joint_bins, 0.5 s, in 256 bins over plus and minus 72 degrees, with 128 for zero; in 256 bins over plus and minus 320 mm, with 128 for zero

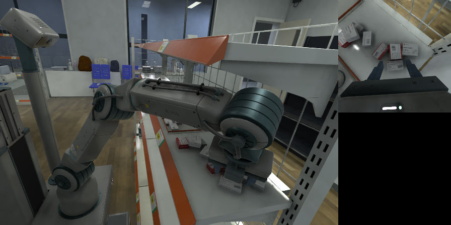R joints 25 29 -34 61 45 101 -99, 527 -295 998, 32 38 -87, 75 -66 -1, 64. Torso joints 257. Base. Camera 290 -560 1280, 22 90 -38, 98 -21 5

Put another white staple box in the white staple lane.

126 126 128 136 126 122 124 148 128 128 128 128
